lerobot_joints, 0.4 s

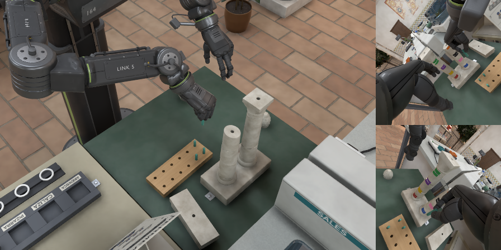R joints 93 37 -104 104 55 -55 62, 564 -77 242, 2 0 -100, 94 33 2, 0, tips 13 30 104, 14 46 106, 5 38 53, -8 35 48, -18 35 43. L joints 102 34 -105 119 53 -70 80, 505 49 293, 8 4 -100, -97 25 -6, 71, tips 13 3 104, 20 -81 106, 5 -81 105, -8 -34 55, -18 -33 50. Torso joints 755. Base. Camera 998 -637 1067, -42 48 -77, 76 66 0
{"right_j1.pos": 92.7, "right_j2.pos": 36.9, "right_j3.pos": -103.6, "right_j4.pos": 104.2, "right_j5.pos": 55.2, "right_j6.pos": -55.4, "right_j7.pos": 61.9, "right_grip.pos": 0, "right_thumb_x.pos": 12.8, "right_thumb_y.pos": 30.1, "right_thumb_z.pos": 104.3, "right_index_x.pos": 14.5, "right_index_y.pos": 45.7, "right_index_z.pos": 105.8, "right_middle_x.pos": 5.3, "right_middle_y.pos": 37.7, "right_middle_z.pos": 52.8, "right_ring_x.pos": -8.2, "right_ring_y.pos": 35.2, "right_ring_z.pos": 47.7, "right_little_x.pos": -17.9, "right_little_y.pos": 35.0, "right_little_z.pos": 43.0, "left_j1.pos": 101.6, "left_j2.pos": 34.3, "left_j3.pos": -104.7, "left_j4.pos": 119.3, "left_j5.pos": 52.7, "left_j6.pos": -69.7, "left_j7.pos": 79.6, "left_grip.pos": 88, "left_thumb_x.pos": 12.9, "left_thumb_y.pos": 2.5, "left_thumb_z.pos": 104.0, "left_index_x.pos": 19.9, "left_index_y.pos": -80.7, "left_index_z.pos": 105.6, "left_middle_x.pos": 5.2, "left_middle_y.pos": -80.9, "left_middle_z.pos": 105.4, "left_ring_x.pos": -8.0, "left_ring_y.pos": -34.0, "left_ring_z.pos": 55.0, "left_little_x.pos": -17.8, "left_little_y.pos": -32.5, "left_little_z.pos": 49.8, "t1.pos": 754.5, "forward.pos": 0.0, "left.pos": 0.0, "turn_left.pos": 0.0}

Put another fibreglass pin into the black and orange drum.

{"right_j1.pos": 97.7, "right_j2.pos": 31.2, "right_j3.pos": -98.7, "right_j4.pos": 87.3, "right_j5.pos": 70.1, "right_j6.pos": -55.8, "right_j7.pos": 45.3, "right_grip.pos": 0, "right_thumb_x.pos": 13.7, "right_thumb_y.pos": 40.0, "right_thumb_z.pos": 101.0, "right_index_x.pos": 15.4, "right_index_y.pos": 35.3, "right_index_z.pos": 102.2, "right_middle_x.pos": 5.3, "right_middle_y.pos": 37.2, "right_middle_z.pos": 53.1, "right_ring_x.pos": -8.2, "right_ring_y.pos": 35.7, "right_ring_z.pos": 47.2, "right_little_x.pos": -17.1, "right_little_y.pos": 34.3, "right_little_z.pos": 43.3, "left_j1.pos": 93.9, "left_j2.pos": 39.8, "left_j3.pos": -113.8, "left_j4.pos": 136.1, "left_j5.pos": 32.6, "left_j6.pos": -72.6, "left_j7.pos": 86.8, "left_grip.pos": 88, "left_thumb_x.pos": 12.9, "left_thumb_y.pos": 3.5, "left_thumb_z.pos": 104.2, "left_index_x.pos": 19.7, "left_index_y.pos": -81.4, "left_index_z.pos": 105.7, "left_middle_x.pos": 5.2, "left_middle_y.pos": -81.5, "left_middle_z.pos": 105.3, "left_ring_x.pos": -8.0, "left_ring_y.pos": -34.0, "left_ring_z.pos": 55.1, "left_little_x.pos": -17.5, "left_little_y.pos": -32.5, "left_little_z.pos": 49.0, "t1.pos": 753.7, "forward.pos": 0.0, "left.pos": 0.0, "turn_left.pos": 0.0}
